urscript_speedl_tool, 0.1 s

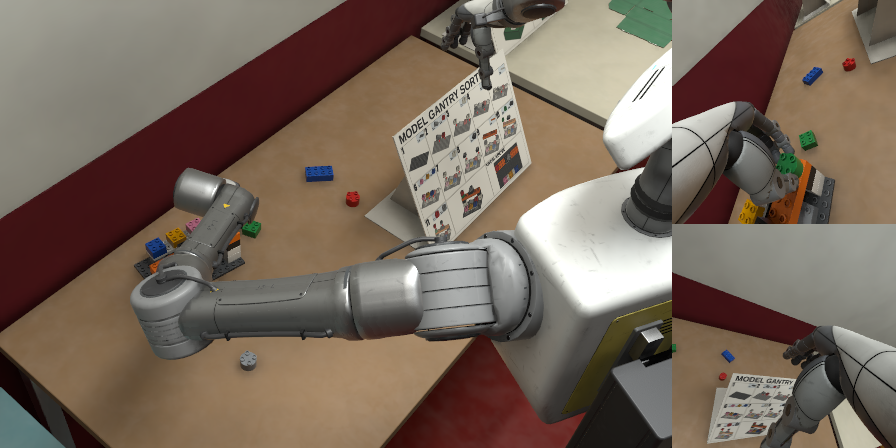R 279 805 1128, 0 100 0, -37 0 93, 104, tips 9 -10 133, 25 112 135, 7 113 135, -11 113 131. L -139 1203 1086, 2 100 3, -14 3 -99, 22, tips 15 -30 134, 26 -69 135, 6 -68 135, -11 -46 60. Base. Camera 1306, 5 74 67, 100 -7 0

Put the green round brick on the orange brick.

speedl(in_tool([0.001, 0.006, 0.002, 0.00, 0.00, 0.00]), a=5) # right
rq_move(0) # right
set_thumb([0.000, 0.000, 0.000]) # right
set_index([0.000, 0.000, 0.000]) # right
set_middle([0.000, 0.000, 0.000]) # right
set_ring([0.000, 0.000, 0.000]) # right
speedl(in_tool([-0.004, -0.008, -0.048, 0.00, 0.00, 0.00]), a=5) # left
rq_move(234) # left
set_thumb([-0.015, 0.165, 0.060]) # left
set_index([0.015, -0.086, 0.025]) # left
set_middle([0.000, -0.071, 0.030]) # left
set_ring([0.000, 0.000, 0.000]) # left
set_base([0.000, 0.000, 0.00])
